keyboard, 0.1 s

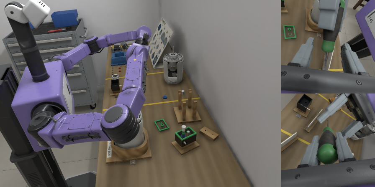R -63 478 965, -9 61 78, 69 -53 49, 33. L -65 497 1011, -23 53 -82, -96 -27 9, 58. Base. Camera 763, -5 55 83, 100 9 0

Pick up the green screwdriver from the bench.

R> x33 L> d4 r6 w10 i1 q3 l1
